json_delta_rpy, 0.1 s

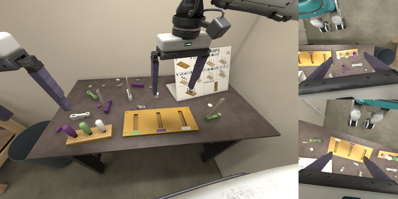R 408 -166 1105, 0 0 -100, 0 100 0, 128. L 376 230 1130, 0 0 -100, 0 100 0, 128. Base. Camera 149 -18 1340, 68 -15 -72, -22 -97 0

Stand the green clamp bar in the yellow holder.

{"right": {"position": {"x": -0.7, "y": -8.0, "z": 1.0}, "rotation": {"roll": 0.0, "pitch": 0.0, "yaw": -2.5}, "grip": 0.69}}
